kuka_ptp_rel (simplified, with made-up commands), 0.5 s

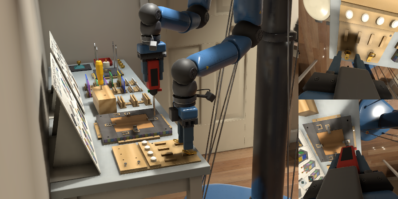R joints -47 14 92 0 -106 128, 376 105 184, 0 0 -100, -99 -15 0, 46. L joints 37 -9 94 0 -86 -30, 315 395 53, 0 0 -100, 12 -99 0, 40. Torso joints 816. Base. Camera 525 1508 585, -9 -94 -33, -99 11 -5

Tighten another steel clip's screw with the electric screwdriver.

R: PTP_REL {A1 -0.02, A2 -0.07, A3 -0.82, A4 0.00, A5 0.88, A6 0.02}
R: GRIP(36.7)
L: PTP_REL {A1 0.01, A2 0.03, A3 0.04, A4 0.00, A5 -0.08, A6 -0.01}
